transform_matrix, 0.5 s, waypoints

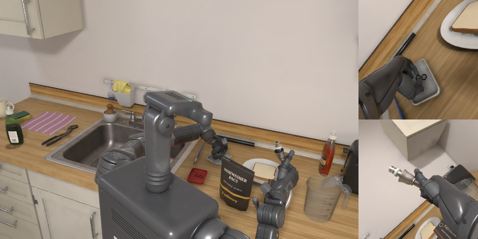R 525 -62 231, 62 78 11, 67 -59 44, 0, tips 64 96 78, 23 43 57, 5 42 52, -12 41 47, -28 39 50. L 675 300 0, 3 0 -100, -100 1 -3, 3, tips 18 -34 106, 18 -61 108, 7 -43 71, -10 -41 63, -21 -39 57. Base. Camera -418 -475 865, 64 62 -45, 70 -71 2
right matrix: -0.407 0.674 0.617 0.525 0.202 -0.592 0.780 -0.062 0.891 0.442 0.105 0.231; gripper: 0.000; thumb: 0.064 0.096 0.078; index: 0.023 0.043 0.057; middle: 0.005 0.042 0.052; ring: -0.012 0.041 0.047; little: -0.028 0.039 0.050
left matrix: -0.011 -0.999 0.030 0.675 -1.000 0.011 0.001 0.300 -0.002 -0.030 -1.000 0.000; gripper: 0.003; thumb: 0.018 -0.034 0.106; index: 0.018 -0.061 0.108; middle: 0.007 -0.043 0.071; ring: -0.010 -0.041 0.063; little: -0.021 -0.039 0.057
base: 0.000 0.000 0.000

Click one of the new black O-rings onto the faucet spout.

right matrix: -0.403 0.676 0.617 0.525 0.204 -0.591 0.780 -0.061 0.892 0.440 0.100 0.231; thumb: 0.065 0.095 0.079; index: 0.023 0.045 0.056; middle: 0.005 0.045 0.052; ring: -0.012 0.043 0.046; little: -0.029 0.040 0.049
left matrix: -0.011 -0.999 0.033 0.675 -1.000 0.011 0.001 0.301 -0.001 -0.033 -0.999 0.010; index: 0.018 -0.060 0.108; little: -0.022 -0.039 0.057
